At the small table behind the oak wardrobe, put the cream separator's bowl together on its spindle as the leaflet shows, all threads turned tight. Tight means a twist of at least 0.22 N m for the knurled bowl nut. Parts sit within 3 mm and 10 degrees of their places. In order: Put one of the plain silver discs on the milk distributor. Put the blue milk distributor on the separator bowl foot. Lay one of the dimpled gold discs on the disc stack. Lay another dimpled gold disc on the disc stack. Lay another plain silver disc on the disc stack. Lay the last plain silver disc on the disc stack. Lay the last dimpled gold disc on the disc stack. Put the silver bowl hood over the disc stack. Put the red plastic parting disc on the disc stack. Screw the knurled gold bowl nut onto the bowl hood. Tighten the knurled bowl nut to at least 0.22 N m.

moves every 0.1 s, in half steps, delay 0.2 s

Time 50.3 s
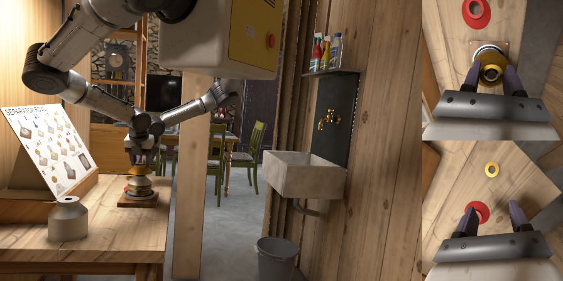C509 R430581572469593522559500581061e515499574 L441570521502593538600500495045e396494443

hold
L500508500
L499518502
L500524500502500501500
L500526500
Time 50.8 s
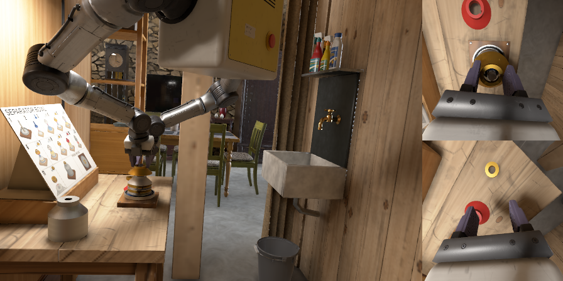C509 R430581572469593522559500581061e515499574 L441573521502593538600500495045e397495443

L500526500
L500520500500500500516
L500510500
hold
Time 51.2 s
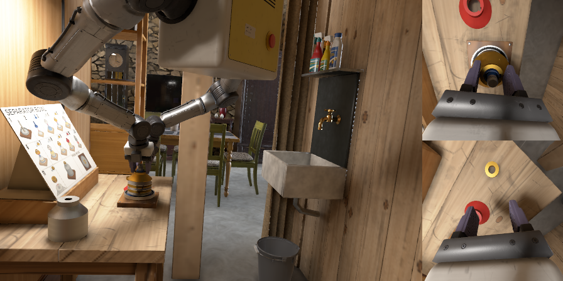C509 R430581572469593522559500581061e515499574 L441577521502592538600500495045e399498443

hold
hold
hold
hold
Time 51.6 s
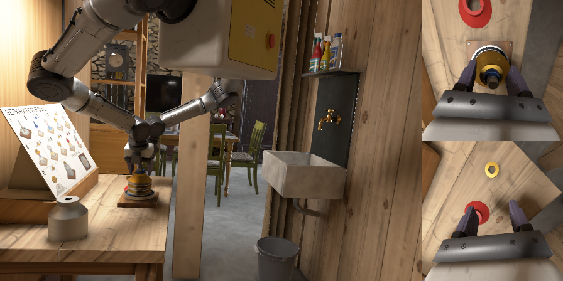C509 R430581572469593522559500581061e515499574 L441578521502592538600500495061e399499443

hold
L499488483
R499500497 L497474463
R496504481 L489464439498496499500
R489510460500498500500 L481460422498490499500
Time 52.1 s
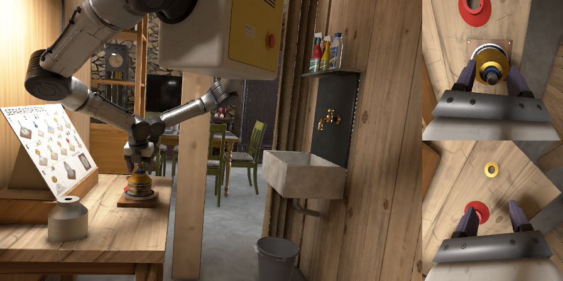C509 R430581572469593522559500581061e515499574 L440575517502592538600500495061e396497440

R485506437 L469464410497482501500
R481500424 L464472407497476501512
R485508437 L460480406498472499500
R489522458 L455486406498472499500e476498400
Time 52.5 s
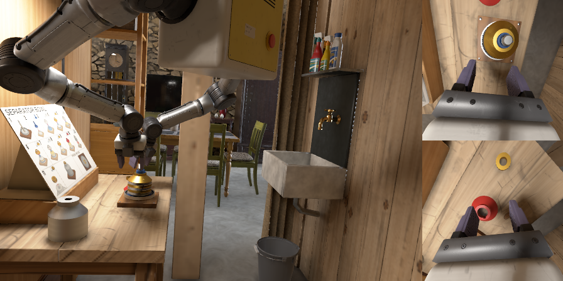C509 R426582558469593521558500582061e511502571 L433566496496593537600500510061e387494424

R496532481 L451488408497472501500
R499534494 L450490407496472500500
R500526500 L449494409497472498500
R500514500 L447498408498472499500
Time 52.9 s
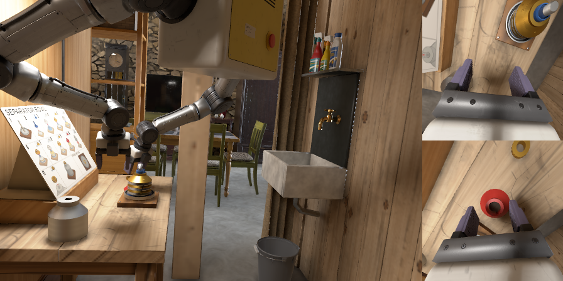C509 R426588554469593522558500581061e508507567 L424564479490594534596500528073e382492402

R502506501 L449502409498472499500
L450506410497474501500
L455514417497482501500
L461522431498490499500
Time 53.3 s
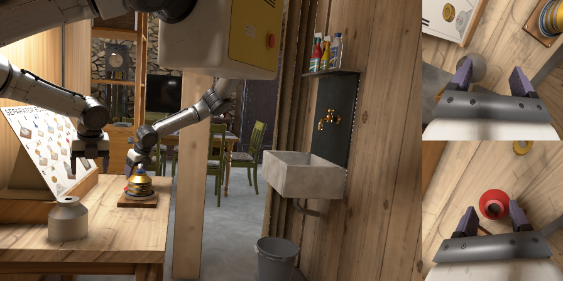C509 R426590554469593522558500581061e508507567 L411565456483594530587500549073e382488380

L475528456
L488532481
L498526496
L499516502
